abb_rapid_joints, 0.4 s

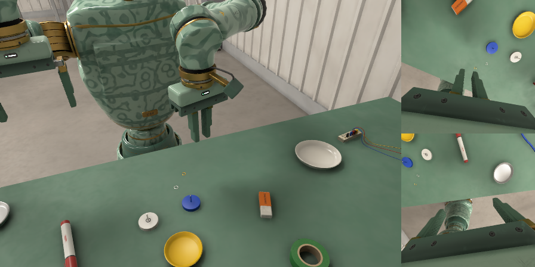R joints 135 50 -96 98 160 -131 98, 503 -268 217, 0 0 -100, 0 -100 0, 110. L joints 121 6 -99 62 144 -111 102, 600 24 124, 0 0 -100, 18 -98 0, 18. Torso joints 206. Camera 1034 -152 459, -75 30 -58, 40 92 -4
T_ROB_R: MoveAbsJ [135.4,49.8,-96.4,97.9,160.2,-131.5,97.6], vmax, fine, tool0;
T_ROB_R: g_MoveTo 110.0;
T_ROB_L: MoveAbsJ [120.8,5.8,-98.8,62.1,143.7,-111.5,102.0], vmax, fine, tool0;
T_ROB_L: g_MoveTo 17.7;
Set_torso [205.6];

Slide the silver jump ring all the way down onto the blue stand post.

T_ROB_L: MoveAbsJ [113.2,-7.6,-99.3,43.7,136.9,-107.0,98.3], vmax, fine, tool0;
